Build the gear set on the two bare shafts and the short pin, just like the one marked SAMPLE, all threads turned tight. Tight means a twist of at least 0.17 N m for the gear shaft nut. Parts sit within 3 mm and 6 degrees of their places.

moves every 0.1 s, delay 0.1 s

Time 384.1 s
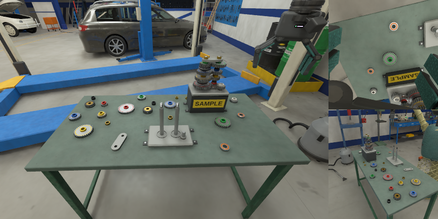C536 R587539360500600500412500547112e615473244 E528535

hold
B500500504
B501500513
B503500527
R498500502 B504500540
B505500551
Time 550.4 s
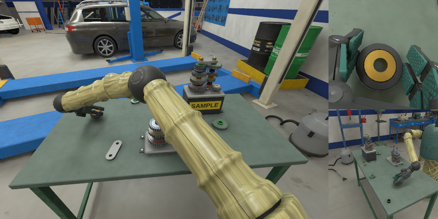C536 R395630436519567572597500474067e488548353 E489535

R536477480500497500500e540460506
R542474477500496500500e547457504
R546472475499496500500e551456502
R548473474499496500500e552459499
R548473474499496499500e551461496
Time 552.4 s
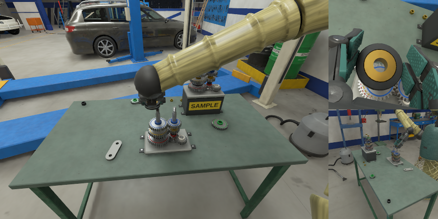C536 R488580384494567574600500508067e600493328 E489535

R505498496
hold
hold
hold
R500499499
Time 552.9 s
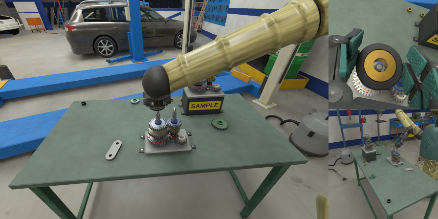C536 R492580382494567574600500508067e604493325 E489535

hold
R500499499
hold
hold
R501504502
R501509504
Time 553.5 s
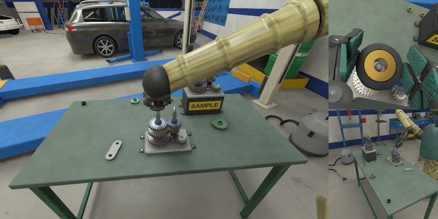C536 R492580382494567574600500508067e604493325 E489535

R501514503
R500516500e496507509
R500520499e495509512
R500524499e494510513
R500528499e492511514
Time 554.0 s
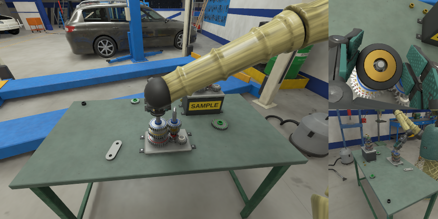C536 R492590383494567574600500508067e603497330 E489535

R500528499e492512515
R500522499e493510512
R500514499e496506507
R500505498
hold
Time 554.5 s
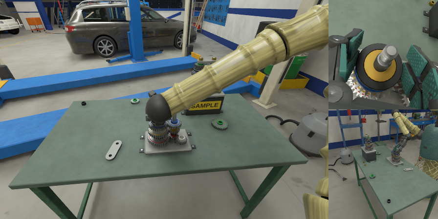C536 R492601383494566574600500508067e599502336 E489535

R500500499499500500500
hold
R500499499500500500500
hold
hold
hold
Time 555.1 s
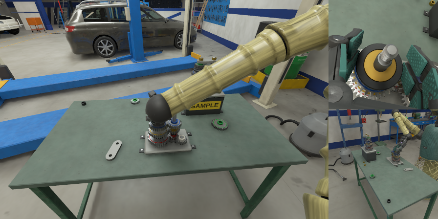C536 R493601383494566574600500508067e599502336 E489535

hold
hold
hold
hold
R500499499500500500512
R500500500
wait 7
R499500500
hold
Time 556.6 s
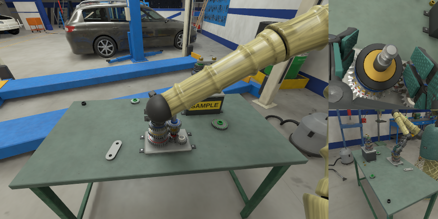C536 R493601383494567574600500508079e599502337 E489535

R499499500499500500500
hold
hold
R500497499
R500492498
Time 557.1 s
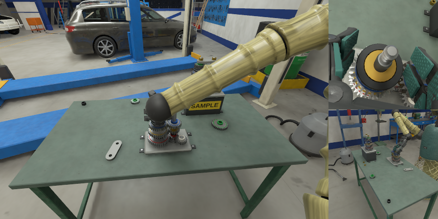C536 R492601383494567574600500508079e599502336 E489535

R500480495
R500467493e508485482
R500455490e512482476
R501449487e514480471
R502450483e513481470
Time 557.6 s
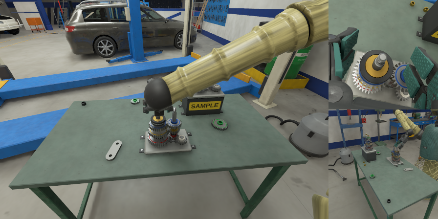C536 R493585380494567574600500508079e603496329 E489535

R501457480e511484473
R501469483e508488479
R501481488e504492486
R500491493e502496493
R500497497e500499498
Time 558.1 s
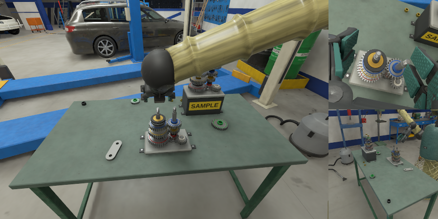C536 R493567371493567574600500508079e609488316 E489535

Re499500500
hold
R499500500
B500500506
B500500520
B500500538
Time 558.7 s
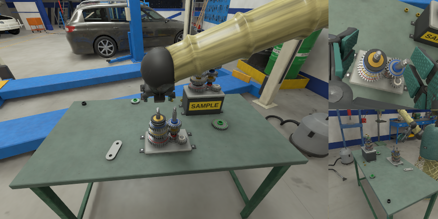C536 R493567371494567574600500508079e609487315 E489535

R497500500 B500500552
R497500500 B500500558
B500500558
B500500549
B500500534
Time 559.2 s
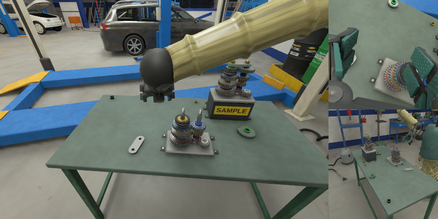C536 R493567371494567574600500508079e609487315 E489535

B500500515
R502500499
hold
R501500500
hold
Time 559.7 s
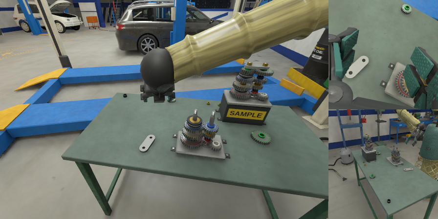C536 R493567371494567574600500508079e609487315 E489535

hold
hold
R500504500e500504500
R499511500e500512500
R500519500e500519500
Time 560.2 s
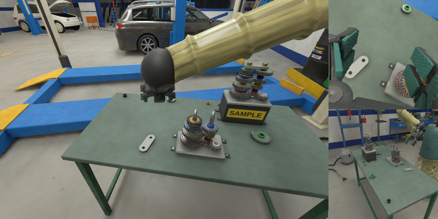C536 R494567371494567574600500508079e609487315 E489535

R500525500e499522501
R500527500e498522502
R499524500e499521501
R499521500e500521500
R500520499e500521500
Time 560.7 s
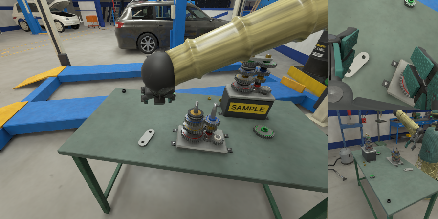C536 R494569371494567574600500508079e608487316 E489535

R500519499e501521500
R500520500e500520500
R500518500e501519499
R499511500e502517497
hold
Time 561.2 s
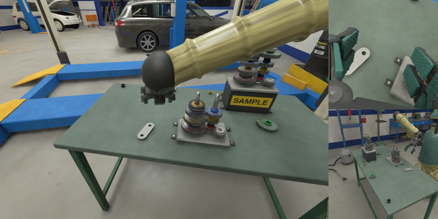C536 R494569371494567574600500508079e609487316 E489535

hold
hold
hold
hold
R497502505500500500469
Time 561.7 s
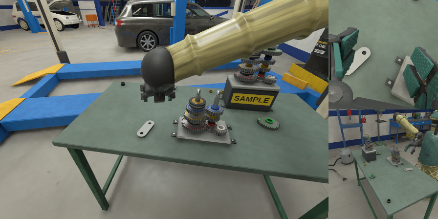C536 R493567371494567574600500508079e609487315 E489535

R494503511500499500500
R489505520
R485507528500499500500e485506518
R479509538500497500500e481510524
R475511546500497500500e477511527
